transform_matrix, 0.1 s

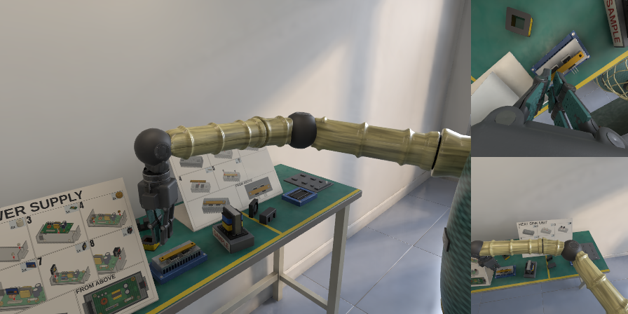R 832 177 114, 1 0 -100, -99 -16 -1, 8. Base. Camera 359 738 566, 40 -85 -33, -91 -42 -2
matrix: 0.164 -0.986 0.011 0.832 -0.986 -0.164 -0.001 0.177 0.003 -0.010 -1.000 0.114; gripper: 0.008
base: 0.000 0.000 0.000

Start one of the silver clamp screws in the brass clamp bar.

matrix: 0.164 -0.986 0.010 0.833 -0.986 -0.164 -0.001 0.177 0.003 -0.010 -1.000 0.110; gripper: 0.000
